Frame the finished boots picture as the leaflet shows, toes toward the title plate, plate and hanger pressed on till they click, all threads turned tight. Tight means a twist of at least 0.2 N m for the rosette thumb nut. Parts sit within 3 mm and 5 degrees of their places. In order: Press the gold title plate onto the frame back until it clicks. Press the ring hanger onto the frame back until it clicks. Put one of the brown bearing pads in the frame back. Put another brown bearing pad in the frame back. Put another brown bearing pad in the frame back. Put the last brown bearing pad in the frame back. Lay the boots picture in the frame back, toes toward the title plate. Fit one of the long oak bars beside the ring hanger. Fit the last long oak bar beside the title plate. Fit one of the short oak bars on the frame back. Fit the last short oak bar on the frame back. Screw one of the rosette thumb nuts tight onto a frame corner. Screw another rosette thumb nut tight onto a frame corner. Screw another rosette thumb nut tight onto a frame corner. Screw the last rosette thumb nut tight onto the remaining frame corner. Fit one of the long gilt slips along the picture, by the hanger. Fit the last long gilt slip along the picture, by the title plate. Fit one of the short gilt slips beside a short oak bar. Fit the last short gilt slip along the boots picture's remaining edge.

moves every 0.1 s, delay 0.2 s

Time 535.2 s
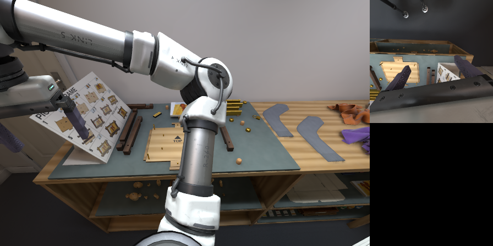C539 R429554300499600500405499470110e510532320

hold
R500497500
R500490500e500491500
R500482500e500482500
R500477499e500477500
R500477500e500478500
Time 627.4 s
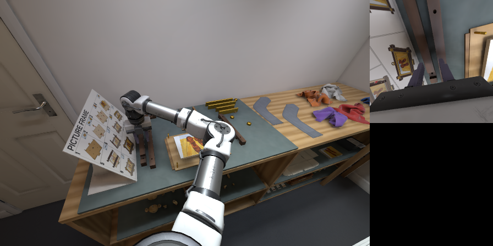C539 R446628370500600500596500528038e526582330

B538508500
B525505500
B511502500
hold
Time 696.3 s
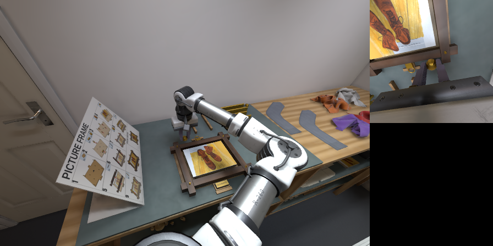C539 R497623370500600500408500462024e561575306

R488509498
R495506499
hold
hold
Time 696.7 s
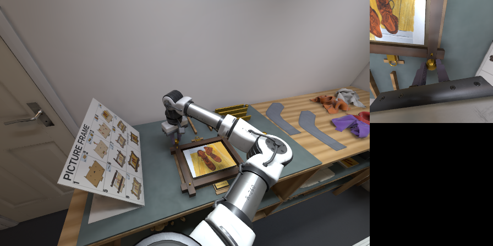C539 R488627368500600500419500442024e557579311

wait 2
R500500499
R501501498
R502503497
R502503496
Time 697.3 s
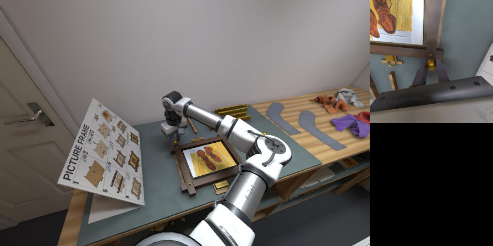C539 R487627368500600500418500442024e557579311

R502503496
R503502496
R503502496499500500500
R502503496
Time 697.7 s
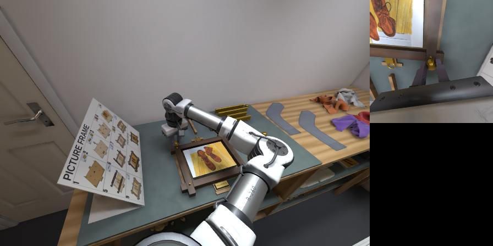C539 R488628366500600500418500442024e558580310

R502504497
R501504498
R501504499
R500505499
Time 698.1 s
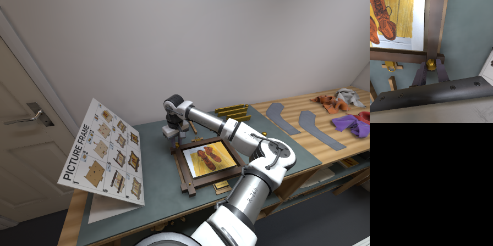C539 R489630365500600499418500442024e559580308

R500505500
R500505500
R500504500
hold
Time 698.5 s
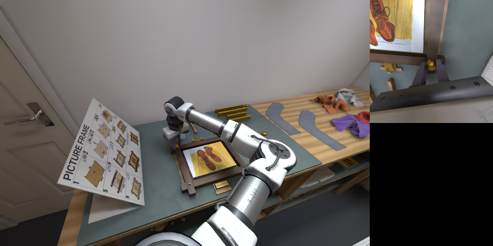C539 R489632364500600499418500442024e559581308

hold
R499502501500524500500
R498502501500549500500
R499502501501561500500
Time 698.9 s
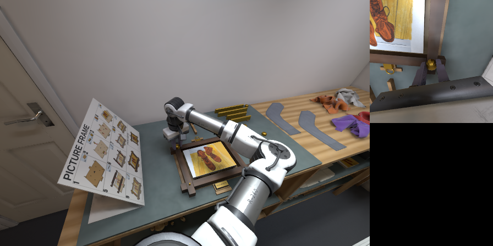C539 R489632365500600499417500444024e559582308

R499502501501561500500
R499502501501561499500e500503500
R500502501500562499500
R500502501500562499500
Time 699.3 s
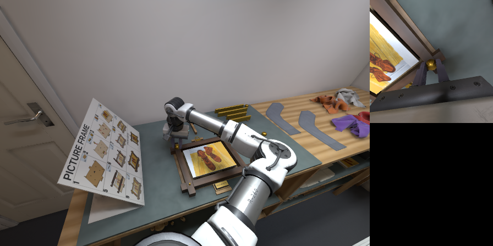C539 R489632365499600499403500525024e559581308

R500502501500562499500
R500502500500562499500
R501502500500562499500
R501502500500562498500
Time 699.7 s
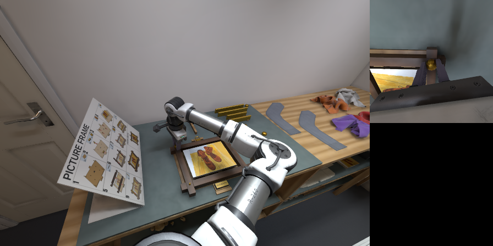C539 R489632365499600500458500591024e559581308

R501502500499562498500e499501502
R501502499499562499500
R501502499500562499500
R501502498499562499500
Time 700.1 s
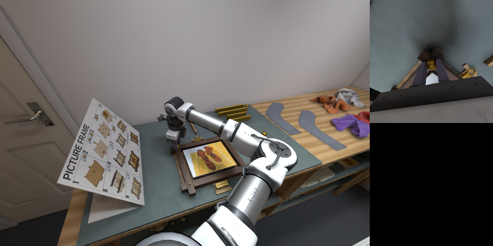C539 R489632365499600500543500590024e559580308

R501502498499562499500
R500502498499561499500
R500502498499561499500e499501501
R500502498499562499500
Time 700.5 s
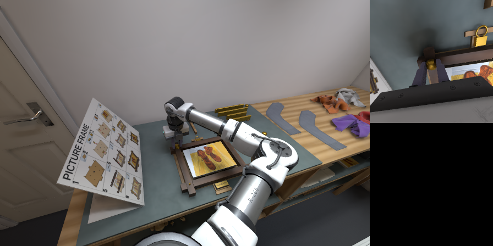C539 R489632365499600500597501524024e559579308

R500502498499562499500
R499502498499562499500
R499502498499562499500
R499502498499561499500e498499502
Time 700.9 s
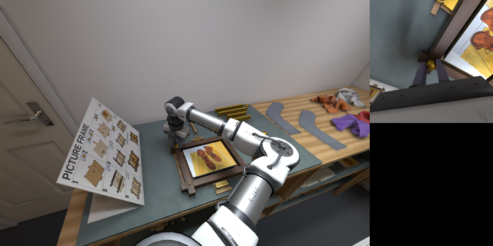C539 R489632365499600500581501441024e559578308

R498502498499561499500
R498502499499562499500
R498502499499558500500
R498502499499537500500
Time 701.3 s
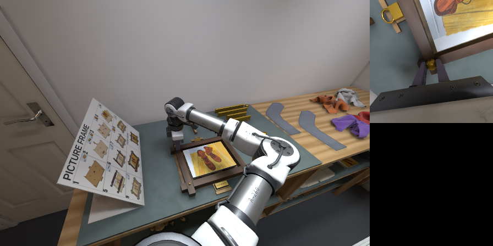C539 R489632365500600500506500400024e559578308

R498502500500515500500
hold
hold
R500500500
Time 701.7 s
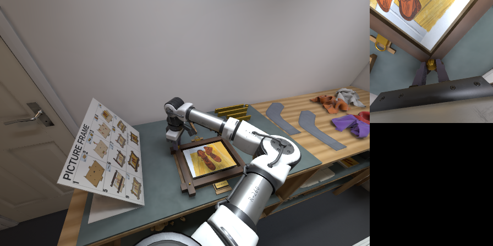C539 R489632365500600500463500407024e559576308

hold
hold
hold
R499500500500500500511
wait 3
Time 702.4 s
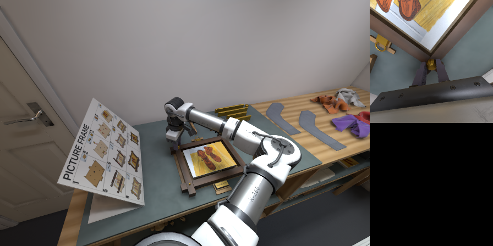C539 R489632365500600500463500407024e559576308

R500500500500498500500
R500501500499480501500
R499502500499456501500
R499502500500442501500
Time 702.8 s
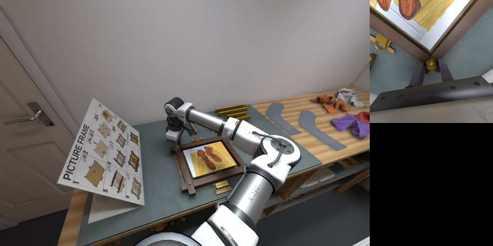C539 R489632365500600500464500407035e559576308

R499501500500438500500
R500500500500437500500e499505501
R500500500500437501500
R500500500500438501500
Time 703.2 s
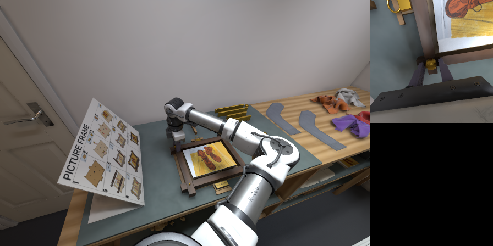C539 R489633365500600499546499411035e559577308

R500499500500438501500
R500500500500437500500
R500501500500437500500
R500501500500438501500
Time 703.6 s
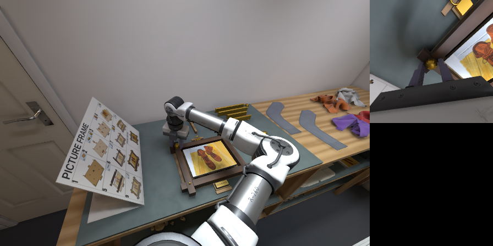C539 R489631365500600499598500480035e559578308

R500500500500438501500
R500500500500438501500
R500500500500437500500e500505501
R500500500500437500500
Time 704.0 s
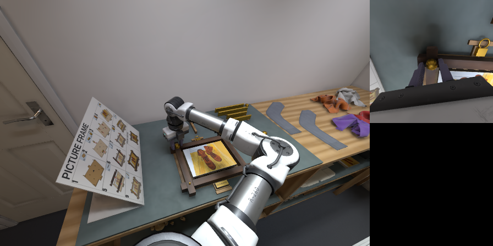C539 R489632365500600500576500565035e559578308

R500500500499438500500
R500501500499438501500
R500500500500437501500
R500500500500437501500
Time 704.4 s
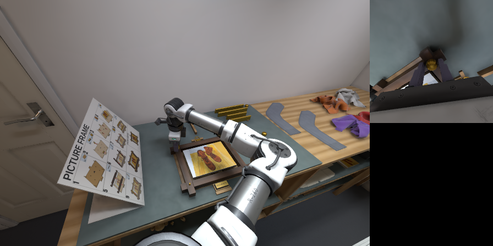C539 R489633365500600499497501600035e559580308

R500500500500438500500e500503502
R500500500500438500500
R500500500500437501500
R500499500500437501500
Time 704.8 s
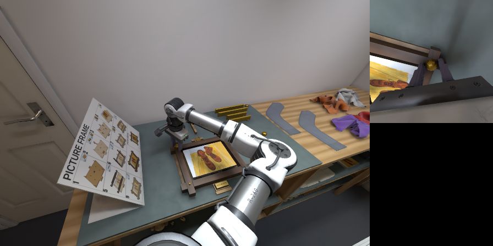C539 R489633365500600500420500560035e559581308

R500500500500438500500
R500500500500438500500e500503500
R500500500499439500465
R500500500499458500500
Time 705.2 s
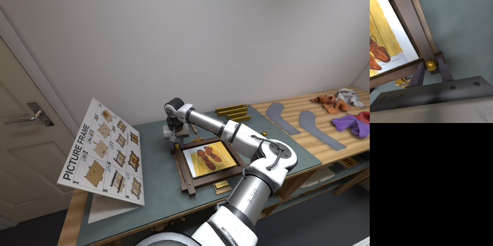C539 R489633365500600500403500474035e559581308

R500500500500482500500
R500500500
hold
R499500500500500500500
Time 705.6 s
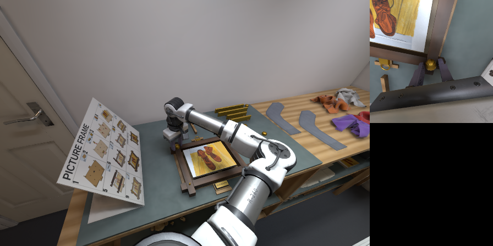C539 R489633365500600500427500432028e559581308

R499500500500501500500
R499500500500520500500
R499500500500544500500
R499500500500559500500
R499500500500563499500
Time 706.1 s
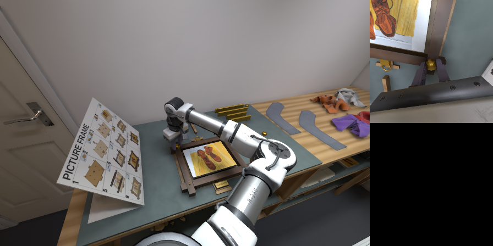C539 R489633365500600500420500439026e559581308

R499500500500563499500e500501501
R499500500500563499500
R499500500500564499500
R499500500500564499500
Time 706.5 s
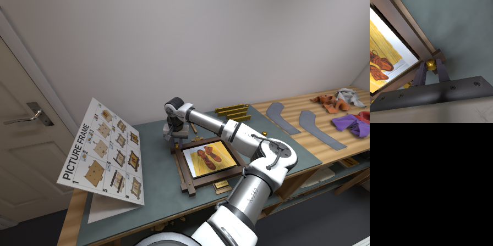C539 R489633365499600499402500521026e559580308

R500500499500563499500e500499501
R500500499500563499500
R500500499500563499500
R499500499499563499500e499500502
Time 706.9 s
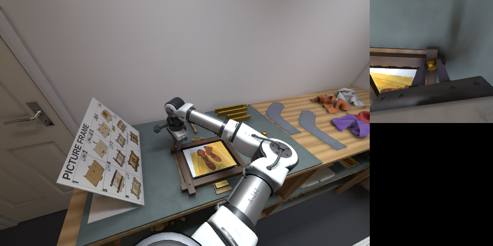C539 R489633365499600500456500590026e559580308

R499500499499563499500
R499500499500563499500
R500500499500563499500
R500500499500563499500
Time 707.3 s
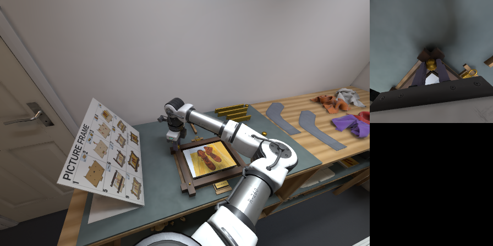C539 R489633365500600500543500590026e559580308

R500500499500563499500e499500501
R499500499500563499500
R499500499500563499500
R499500499500563499500
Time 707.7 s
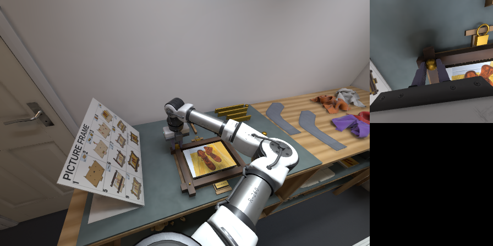C539 R489633365499600500594501534026e559579308

R499500499500563499500
R499500499499563499500
R499500499499563499500e498499502
R499500499499563499500
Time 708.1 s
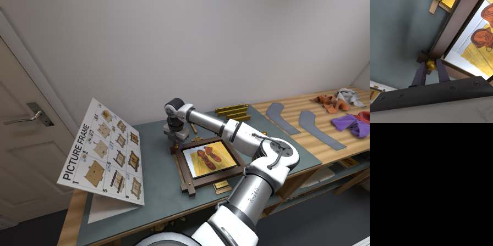C539 R489633365499600500579501438026e560578308

R499500499499563499500
R499500499499562499500
R499500499499543500500
R499500499499519500500
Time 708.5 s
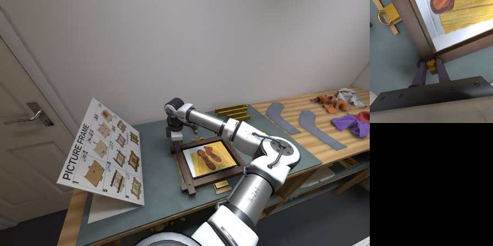C539 R489633365500600500500500400026e559577308

hold
hold
R499500499500500500510
R499500499500500500509
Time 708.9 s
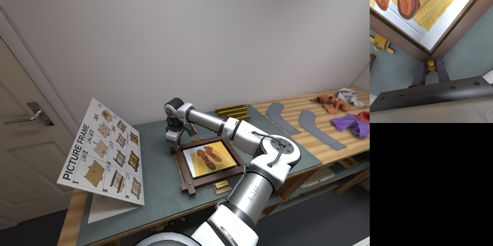C539 R489633365500600500463500407026e559576308

hold
hold
R500500500499498500500
R501500501499480501500
R500500501500456501500e499506501
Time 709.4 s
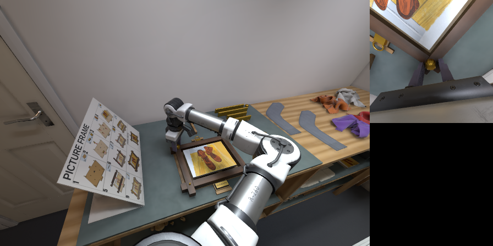C539 R489633365500600500463500407036e559576308

R500500500500442501500
R500500499500438500500
R500500500500437500500
R500500500500437501500
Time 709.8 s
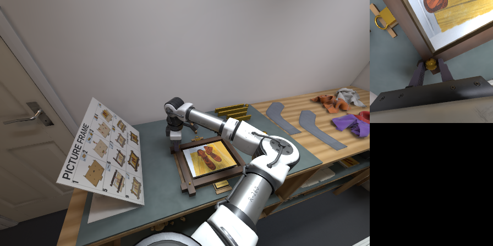C539 R489632365500600499514499401035e559577308

R500500500500438501500
R500500500500438501500
R500500500500437500500e500505501
R500500500500437500500
